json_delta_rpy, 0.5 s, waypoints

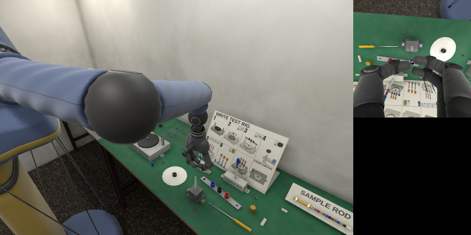R 613 -566 997, 0 0 -100, -15 99 0, 3, tips 0 -14 158, 15 12 160, -15 10 160. Base. Camera 183 -1046 1653, 48 70 -52, 80 -59 -5

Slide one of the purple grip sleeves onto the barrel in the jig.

{"arm": {"position": {"x": -10.6, "y": -5.4, "z": -23.2}, "grip": 0.01, "thumb": {"thumb_x": 0.0, "thumb_y": 0.5, "thumb_z": -0.1}, "index": {"index_x": 0.0, "index_y": -0.4, "index_z": -0.3}, "middle": {"middle_x": 0.0, "middle_y": -0.1, "middle_z": 0.1}}}
